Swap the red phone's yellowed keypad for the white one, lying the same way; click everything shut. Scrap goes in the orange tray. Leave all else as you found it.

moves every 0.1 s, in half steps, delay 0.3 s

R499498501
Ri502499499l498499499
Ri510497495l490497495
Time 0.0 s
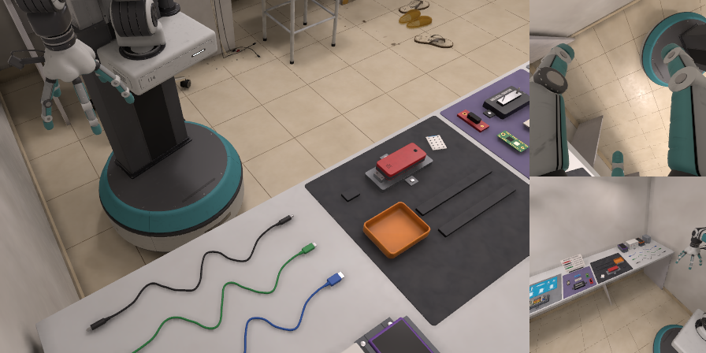C549 R401657439500600500571500570158t500410647i585472647m553573647r447573647l415472647e400587541

Ri519494489l481494489
Ri518494489l482494489
Ri516495489l484495489
Ri512496491l488496491
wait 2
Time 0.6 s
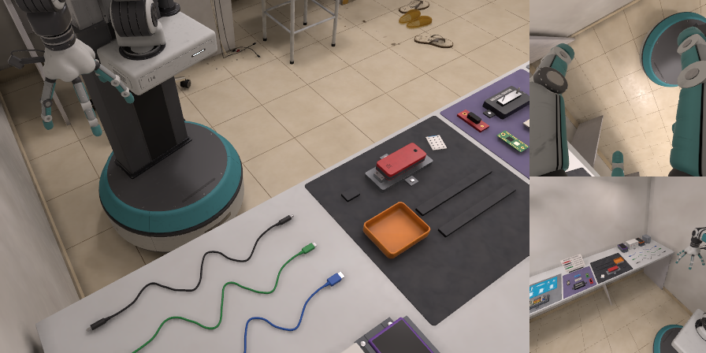C549 R401657439500600500571500570158t500410647i603466637m553573647r447573647l397466637e400587541

hold
R500494500
R500480500e500482500
R499464501e500464500
R499452501e500454500
R499452501e500456500
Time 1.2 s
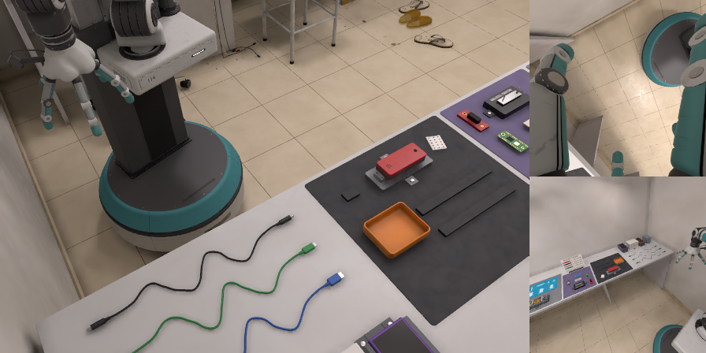C549 R401657439500600500571500570158t500410647i613463629m553573647r447573647l387463629e400587541

R500460500e500458500
R500474503e500466500
R500490503
hold
hold
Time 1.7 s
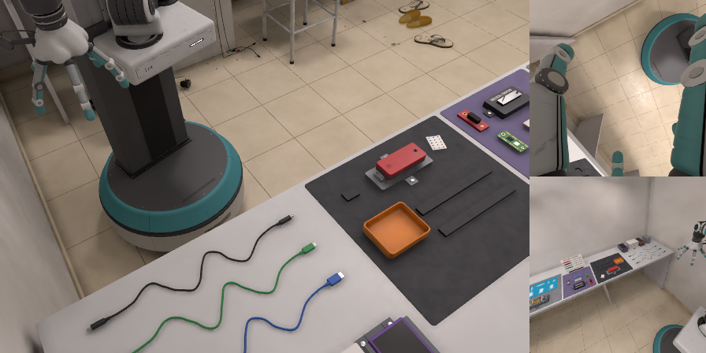C549 R401646439500600500571500570158t500410647i613463629m553573647r447573647l387463629e400577541

hold
hold
B502500500
B507502500
B515505500
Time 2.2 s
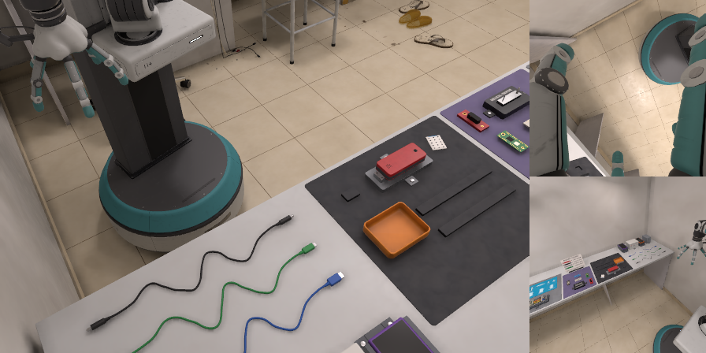C549 R401645440500600500571500570158t500410647i613463629m553573647r447573647l387463629e400575541

B524508500
R504500499 B532511500
B539513500
B545514501
B550516501
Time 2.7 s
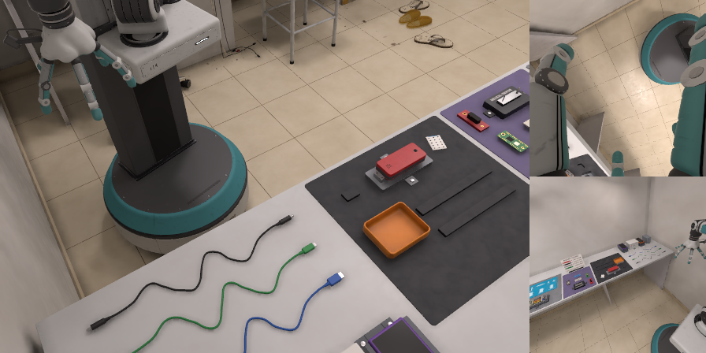C549 R407644436500600500571500570158t500410647i613463629m553573647r447573647l387463629e405575538

B554517500
B557518500
B559519501
B559520501
B558519500
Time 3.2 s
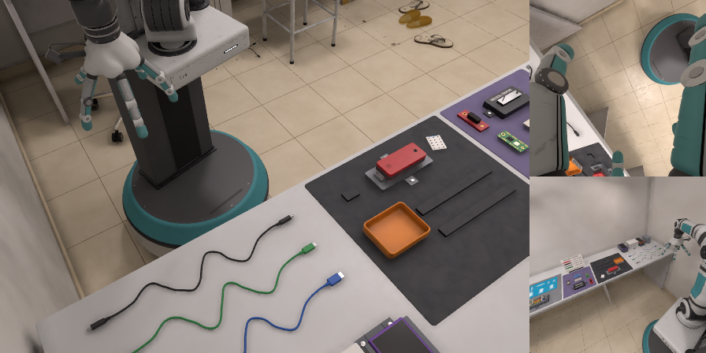C549 R432645423500600500571500570158t500410647i613463629m553573647r447573647l387463629e428575526

B555518500
B552516500
B547515501
B541513501
B535512500
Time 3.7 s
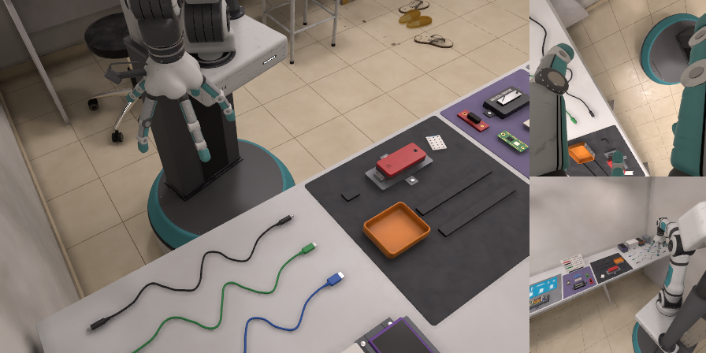C549 R461645408500600500571500570158t500410647i613463629m553573647r447573647l387463629e457575511

B527509500
B519506500
B510503500
hold
hold
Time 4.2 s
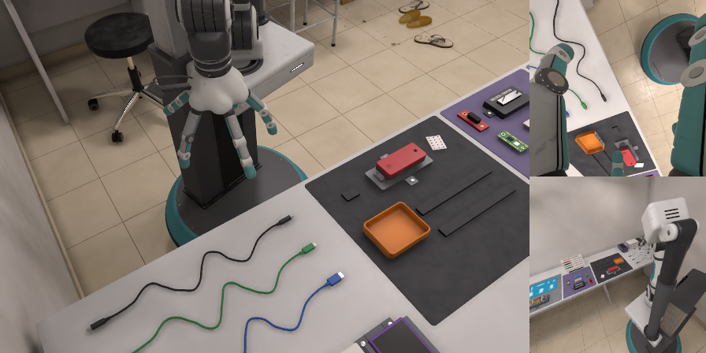C549 R479645399500600500571500570158t500410647i613463629m553573647r447573647l387463629e476575501

R511504506500508500500t500501500m499499500r501499500
R528510509500518500500t500505500m497496500r503496500
R555518516500534500500t500508500m495494500r505494500
R575526525500548500500t500510500m494492500r506492500
R587532529500558500500t500510500m494492500r506492500
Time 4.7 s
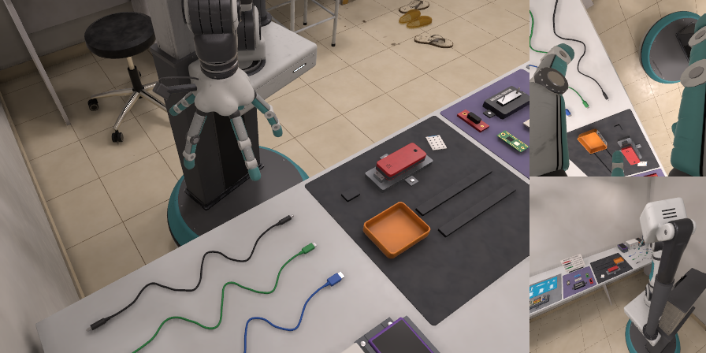C549 R482645399500600500574500567158t500411647i613463629m552572647r448572647l387463629e479575500

R592534530499562499500t500508500m494491500r506492500
R595534530499564499500t500506500m494491500r506491500
R595534530500564497500t500505500m494491500r506491500
R595534530501564499500t500506500m494491500r506491500
R595534530501562499500t500507500m494491500r506491500
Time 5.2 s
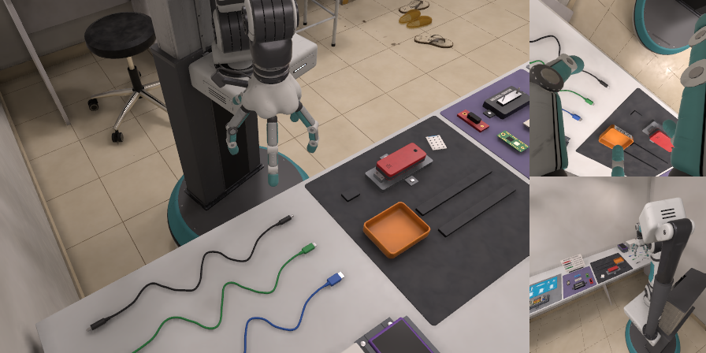C549 R503653405500600500597501526132t500425647i613463629m543559647r457560647l387463629e481574503

R595534530499562499500t500508500m493491500r507491500
R593534529499562499500t500508500m497497500r503497500
R592534530500562497500t500508500m497497500r503497500
R593534529501562499500t500508500m498497500r502497500
R593534529501562499500t500499500m500499500r500499500
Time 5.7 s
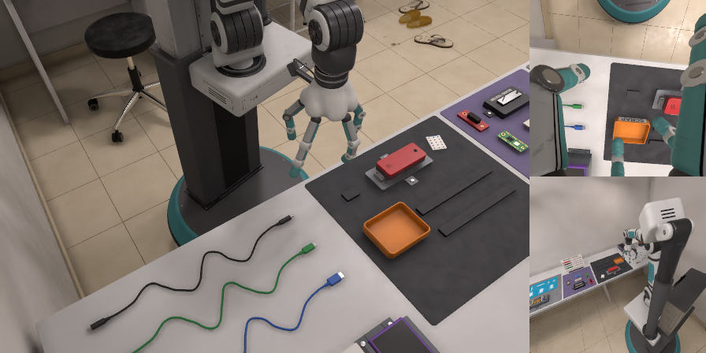C549 R529663413499600499595500468103t500436647i613463629m534546647r466546647l387463629e485575502

R590536529500560497500t500508499i499501501m493490498r507490498l501501501
R580534527500550497500t500501500i500501500m499499500r501499500l500501500
R572532525499536499500t500504500i500500499l500500499
R563530522499518499500t500501500i501499499l499499499
R556530517r499501500
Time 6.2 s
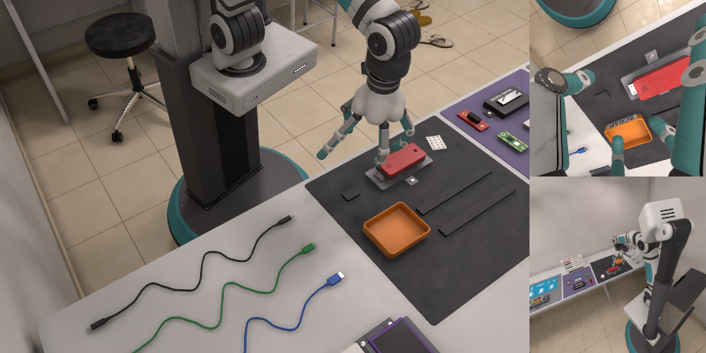C549 R556673421500600500561500421086t500446647i612464630m529540646r471540646l388464630e495578496

R542524514501500499500
R530518510
R514508506
hold
hold
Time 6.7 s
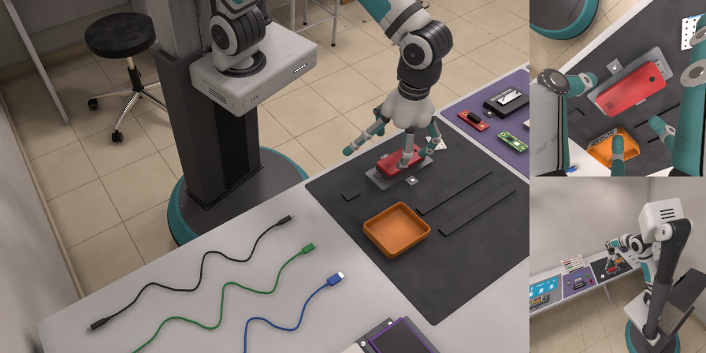C549 R569680425499600500554500416090t500447647i613463629m531543647r469543647l387463629e502580493

hold
hold
hold
R496496499
hold
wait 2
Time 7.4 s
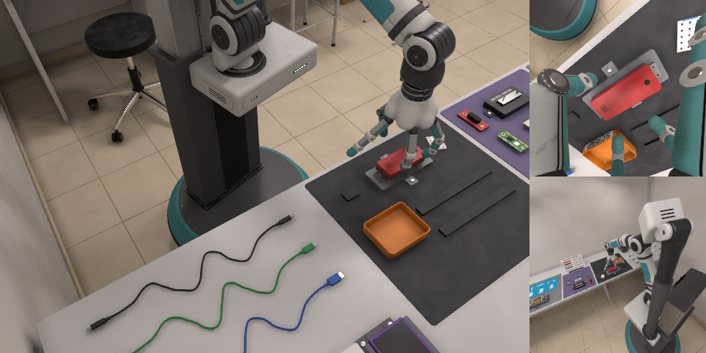C549 R571681425500600500554500416090t500447647i613463629m531543647r469543647l387463629e503581492

R503506500t500503500m498497500r502497500
R510512501t500507500m496494500r504494500
R513518502t500510500m494492500r506492500
R513522502m498498500r501498500
R507530501t500510498i499501501m494492498r506492498l501501501
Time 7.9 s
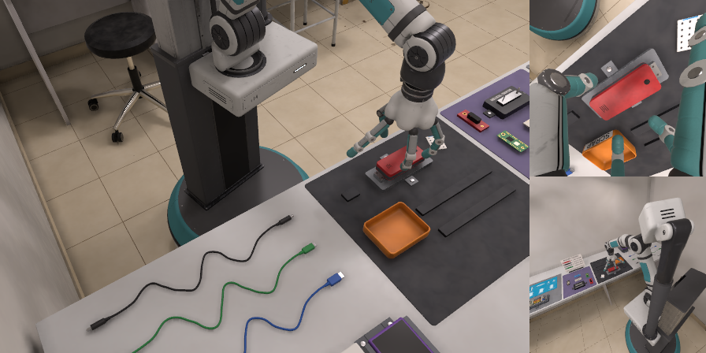C549 R571682425500600500554500416087t500448647i613463629m530542647r470541647l387463629e504581492

R503536500t500501500i500501500m499498500r501498500l500501500
R499534501t500502500m498496500r503496500
R499528501t500512496i498500502m494491497r506491497l502500502
R497516500t500500501i500499500m499499500r501499500l500499500
R497508500t500498501
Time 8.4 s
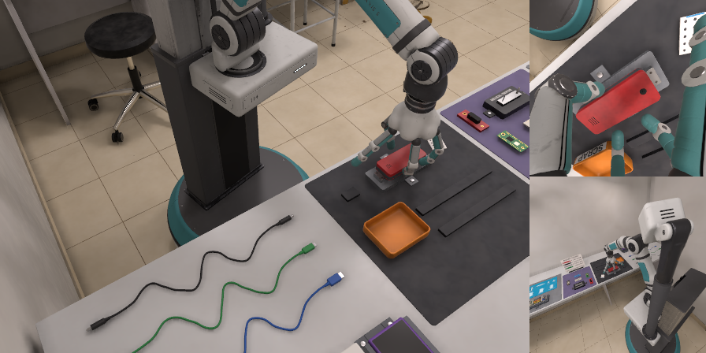C549 R574690425500600500554500416067t500459646i612464630m524534646r475534646l388464630e507583489

Rt500494503i501500499l499500499
Rt500498501
Rt500502500m499499500r501499500
Rt500506499m497496500r503496500
Rt500509499m495493500r505493500
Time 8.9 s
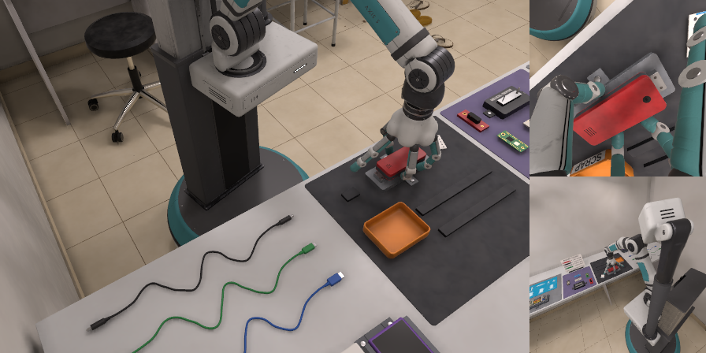C549 R574694425500600500554500416064t500460647i612464630m523532647r477532646l388464630e509584488

Rt500505500m494492500r506492500
Rt500504500m497496500r503496500
Rt500507498i501499499m497495498r503496498l499499499
Rt500521490i499500501m490486492r510486492l501500501
Rt500532481i496501503m483476485r517476485l504501503
Rt500534478i493502506m482474482r518474483l507502506
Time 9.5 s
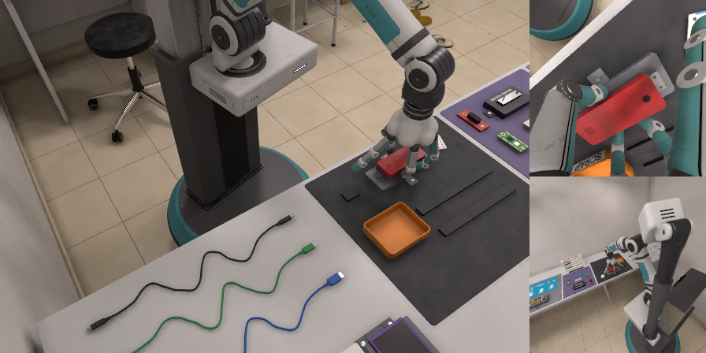C549 R574693425500600500554500416051t500466647i611464631m520527647r480527647l389464631e509584488

Rt500534479i494502505m483473483r517473483l506502505
Ri494502505r516473483l506502505
R499496499i495502504m485473483l505502504
Rr515473483
hold
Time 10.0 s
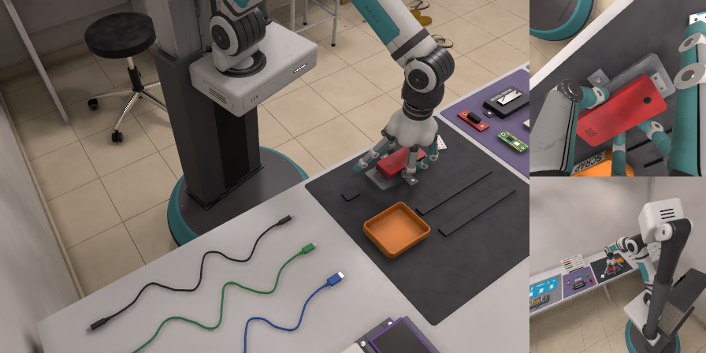C549 R574694426500600500554500416047t500469645i605466636m517526646r483526646l395466636e509584488

R499490499
R499482499
R499470499
R503456497i499500501m486472484r514472484l501500501
R521462487
R545470475
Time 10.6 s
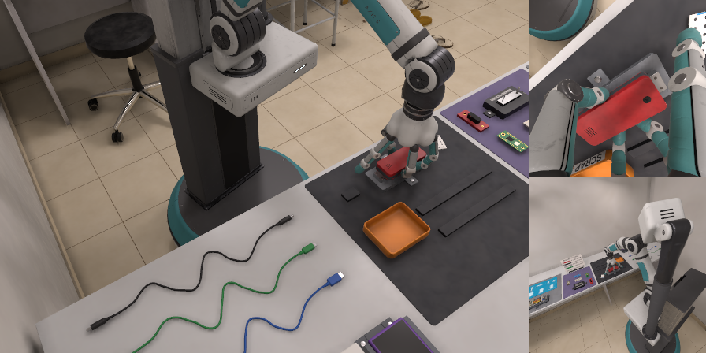C549 R574693425499600500554500416046t500469645i601467639m517526646r483526646l399467639e508584488

R567482462
R578492457
R581500454m487472484r513472484
R580504455
R564524465
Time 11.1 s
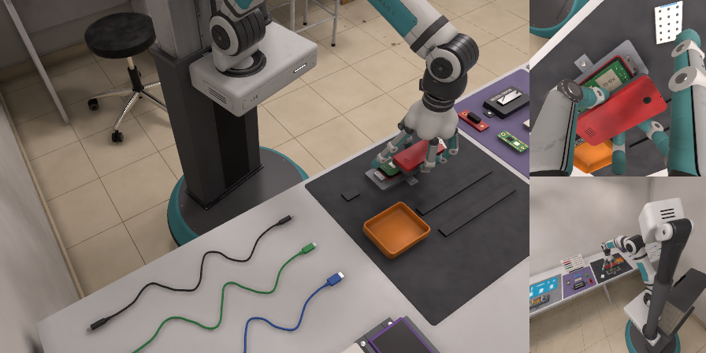C549 R583685420500600500554500416046t500469646i599468640m517526646r483526646l401468640e513587485

R541542476
R518542487m487471484r512471484
R504528496
R496514501
R496504501
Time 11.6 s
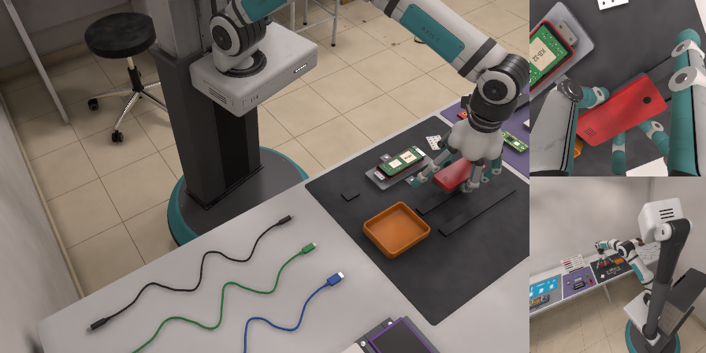C549 R601690410499600500554501416046t500469646i600468640m517526646r483526646l401468640e527601475

hold
Rm489471484r512471484
hold
R499504499
R497510497
R497514497
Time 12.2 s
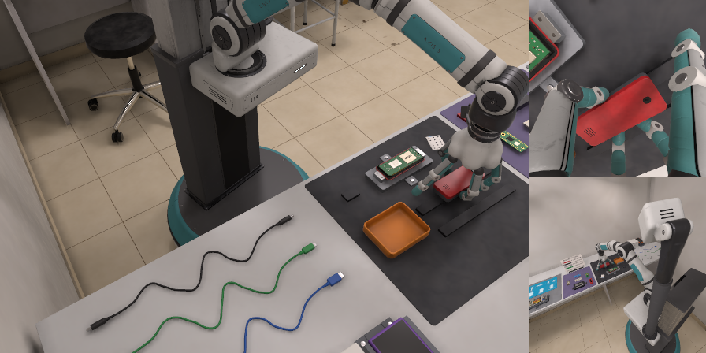C549 R602694410500600500554500416046t500469646i600468640m517526646r483526646l401468640e528603474

R497512500
R499510501m489471484r511471484
R497506500t500527485m489479489r511480489
Rt500510496m497492497r503492497
R497498500t500499500m500500501r500500501
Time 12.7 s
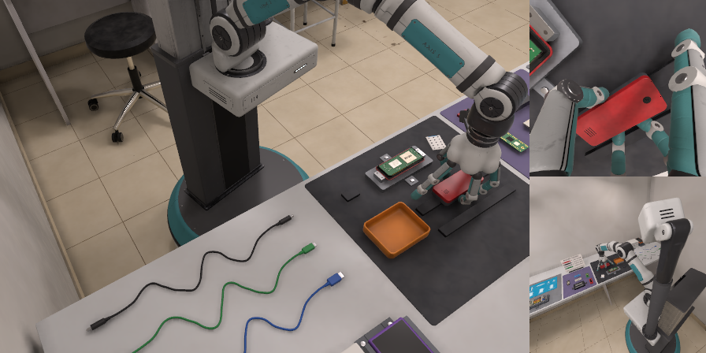C549 R602697409500600500554500416046t500469646i600468640m517526646r483526646l401468640e529604473

Rm501500500r499500500
Rm500500499r499500500
Rt500500499m500500499r499500499
Rt500498500m502502500r498502500
Rm502502500r498502500
Rt500498500r498502500
Rt500499500i503499498l497499498
Rt500499500i507498494m502501500r499501500l493498494
Rr498501501
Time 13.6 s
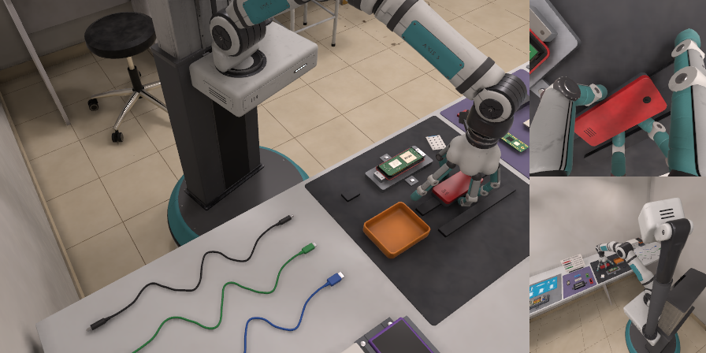C549 R602698409500600500554500416055t500464646i600468640m520529646r480529646l401468640e529604473

Rt500499501i504499497l496499497
Ri510497491l490497491
hold
R497496500t500499500i507498494l493498493
R497486500i505498495
R497474500i503499497l495498495
R496454501i504499496
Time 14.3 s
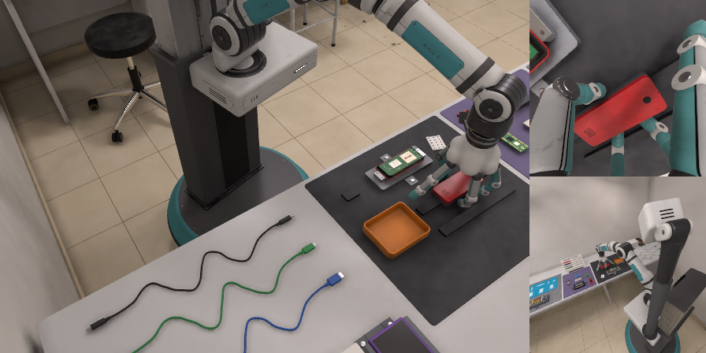C549 R602698409500600500554500416059t500463647i607465634m522530646r478531647l393465634e529604473

R489440506i503499498
R469446522l498499498
R447462541t500502500i503499497r501498500l496499496
R433480552t500505500m498497501r503495500
R426492556t500505500
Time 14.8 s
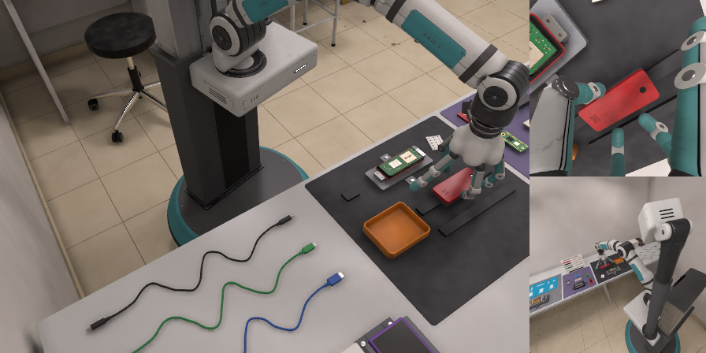C549 R602689410500600500554500416060t500462647i610464632m522530646r478531647l391465633e527601475

R427498555t500505500m498497500r503496500
R433498549t500501500m500499500r501499500
R452498536t500509497i498501502m495493497r505493497l497499497
R469498522t500501500i500499500m499499500r501499500l496499496
R484500510t500501500i500499500m499499500r501498500
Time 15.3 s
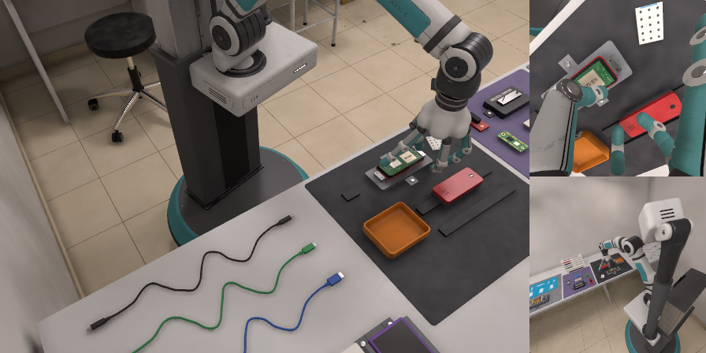C549 R586685423500600500554499416051t500467647i613464629m520528647r481526647l391465633e513587486

Rt500508497i497501502m496494498r505494497l498499498
Rt500499501i500501500m500499501r499501501l496499496
Ri501500499r498503501
R499500501l496499496
R499510501
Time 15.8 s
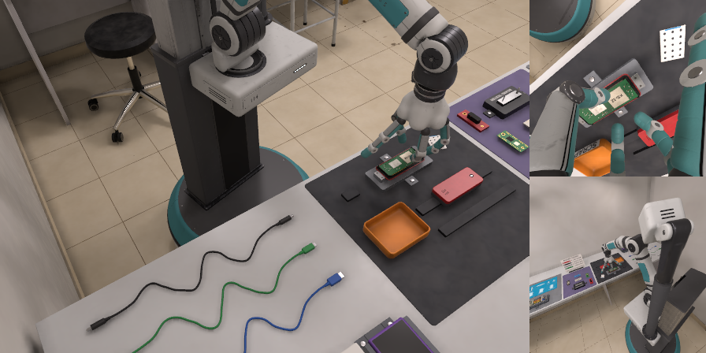C549 R578685428500600500554500416041t500472645i612463630m518524646r484522646l391465633e508583491

R499522501501500499500m500501500
R497528500
R497528500
R497518500
R497510500
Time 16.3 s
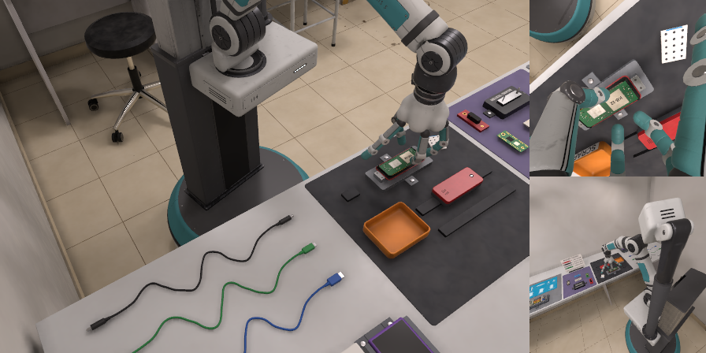C549 R579687429500600500554500416045t500470647i613463629m518524647r482525647l391465633e509583490

hold
hold
Rt500502500m499498500r501498500l496498496
Rt500506500m497496500r503496500
Rm497496500r503496500
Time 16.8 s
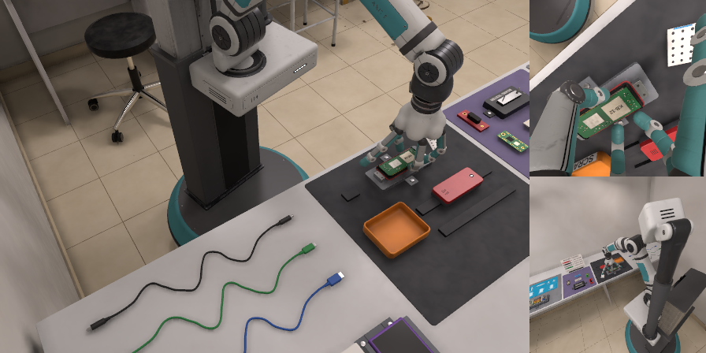C549 R579692428500600501554500416045t500470647i613463629m518525647r482525647l391465633e510584489

Rt500506500m497495500r503496500
Rt500503500m497495500r503496500
Rt500503499m499498499r501498499
Rt500506496i497501503m497496497r503496497l499500499
Ri494502505l501500500
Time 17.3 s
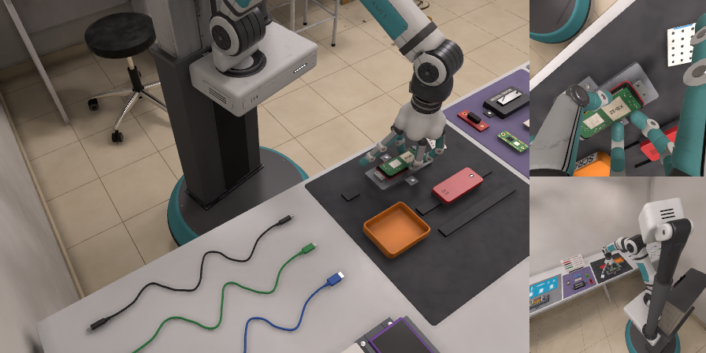C549 R579692428500600501554500416034t500475647i613463629m515520647r485521647l390464632e510584489

Rt500507497i494502505m497495498r503496498l502501501
Rt500505499i495502504m497495498r503496499l501501501
Rt500506498i494502505r503495498l501500500
Rt500507497i494502505m496494497r504494497
Ri494502504m496493497l501500500
Rt500508496i496501503m495492496r504493496
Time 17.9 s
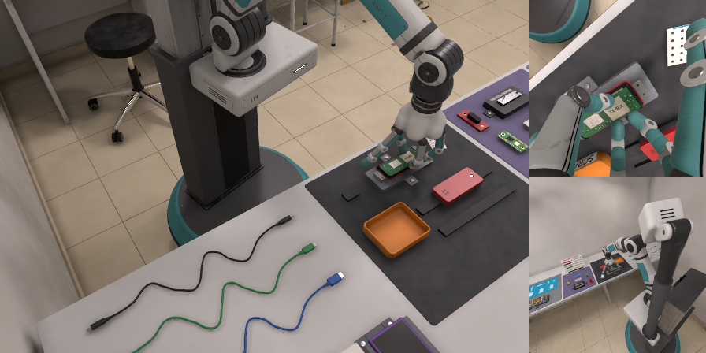C549 R579692428500600501554500416028t500480645i607465634m513519646r487519646l395466636e510584489

R497492500t500509496i496501502r505492496l499500499
R494480500t500510495i495502503m495491495l498500499
R484464493500498500500
R466456483500496500500t500511494i495502503m495491495r505491495l498500499
R439470464500492500500i495502503
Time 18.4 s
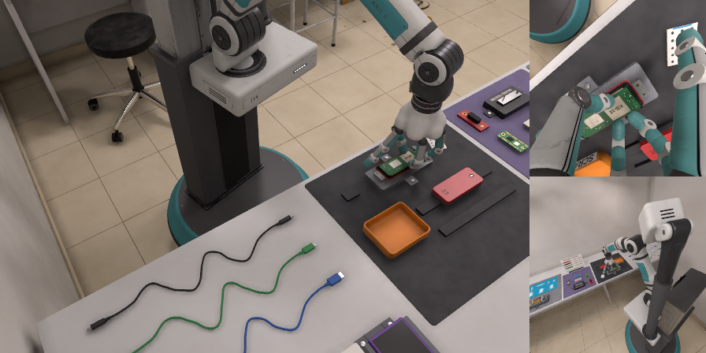C549 R579692428500600501554500416027t500480645i600468640m512519646r488519646l401468640e510584489

R415488451500490500500
R404498446500488500500
R406502447500488500500
R418518454500490500500
R437536464500492500500
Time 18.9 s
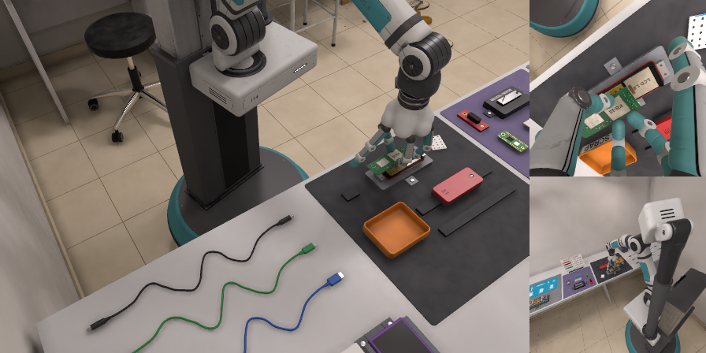C549 R567685422500600501559500419026t500480646i592470644m511518646r488518646l399468640e503581490

R463540480
R484534493
R496518501
hold
hold
